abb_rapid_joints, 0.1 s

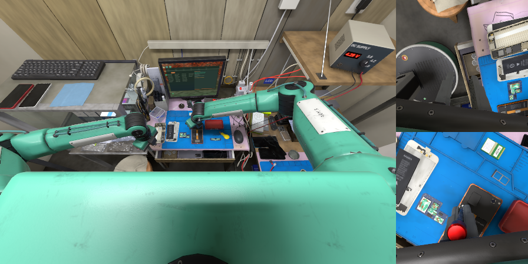R joints 73 15 -112 87 -122 51 -133, 569 33 63, 23 20 -95, 65 -76 0, 6. L joints 51 57 -82 127 58 -83 -44, 395 237 136, 0 1 -100, 91 -42 0, 27. Torso joints 742. Base. Head 0 60. Camera 121 1 765, 50 0 -87, 0 -100 0
T_ROB_R: MoveAbsJ [72.8,14.6,-111.6,87.4,-121.6,51.2,-132.7], vmax, fine, tool0;
T_ROB_R: g_MoveTo 6.0;
T_ROB_L: MoveAbsJ [50.7,56.8,-82.3,126.7,57.6,-82.9,-44.0], vmax, fine, tool0;
T_ROB_L: g_MoveTo 26.8;
Set_torso [741.6];
Set_base [0.0,0.0,0.0];
Set_head [-0.1,60.1];

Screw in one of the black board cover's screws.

T_ROB_R: MoveAbsJ [72.8,14.4,-111.5,87.4,-121.6,51.6,-132.3], vmax, fine, tool0;
T_ROB_R: g_MoveTo 0.0;
Set_base [0.0,-0.1,0.0];
